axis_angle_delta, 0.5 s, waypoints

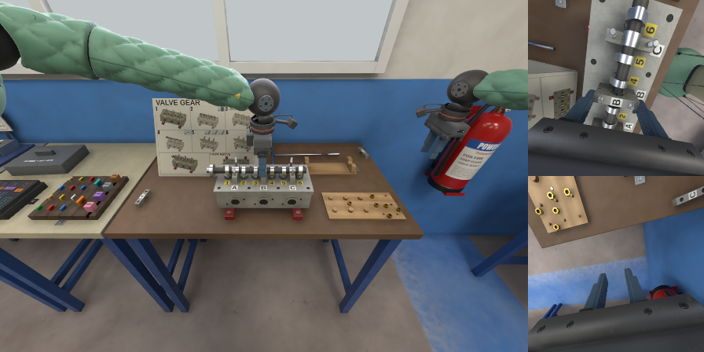R 733 -563 152, 0 0 -100, 100 -1 0, 31. L 665 1 149, 0 1 -100, -100 0 0, 71. Base. Head 0 39. Camera 148 -4 532, 77 0 -64, 0 -100 0

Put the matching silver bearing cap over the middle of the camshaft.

right position: 0.0 0.0 0.0
left position: 0.0 0.0 -0.4; rotation: -0.05 1.00 -0.03 0.2; gripper: 8.6
base: 0.0 0.0 0.0
